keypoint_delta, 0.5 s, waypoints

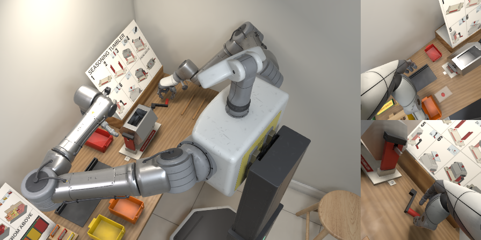R -78 1448 1252, 0 100 0, -99 0 11, 20, tips 14 25 135, 17 76 135, 7 47 81, -11 43 72. L -301 1161 808, 47 85 -24, 77 -53 -36, 104, tips 6 35 118, 25 -136 118, 6 -136 118, -11 -137 114. Base. Camera 1499, 0 80 60, 100 0 0

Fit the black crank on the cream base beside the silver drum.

R498535497496500500505500499t500500500i500500500m500500500r500501499 L500500500t500500500i500500499m500500500 B500500500
